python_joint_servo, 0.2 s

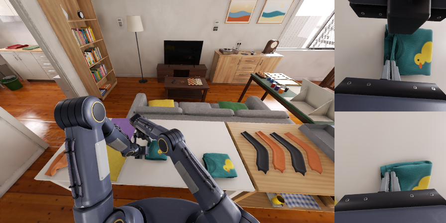R joints -39 91 2 30 -29 84 49, 527 160 883, 0 -27 -96, 0 -96 27, 4. L joints -11 40 -22 127 -58 -14 53, 432 168 883, 37 -26 -89, -4 -96 27, 2. Torso joints 575. Base. Camera 57 6 1596, 75 4 -66, 5 -100 0
right.servo_j([-0.686, 1.591, 0.032, 0.528, -0.504, 1.469, 0.858])
right.gripper.move(0.004)
left.servo_j([-0.194, 0.693, -0.379, 2.217, -1.009, -0.237, 0.919])
left.gripper.move(0.002)
torso.move(0.575)
base.move(0.000, 0.000, 0.000)

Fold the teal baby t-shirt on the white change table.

right.servo_j([-0.684, 1.587, 0.031, 0.535, -0.504, 1.465, 0.858])
right.gripper.move(0.006)
left.servo_j([-0.202, 0.695, -0.383, 2.221, -1.001, -0.240, 0.917])
left.gripper.move(0.000)
